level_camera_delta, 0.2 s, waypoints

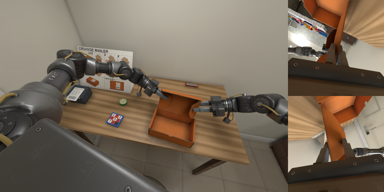R 276 518 367, -89 41 21, -33 -23 -92, 35. L 123 517 436, 82 39 -42, 34 25 90, 7. Base. Head 27 49. Camera 686, 0 76 65, 100 0 0

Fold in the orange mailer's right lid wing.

R483501507500499500490 L502503502501497501493
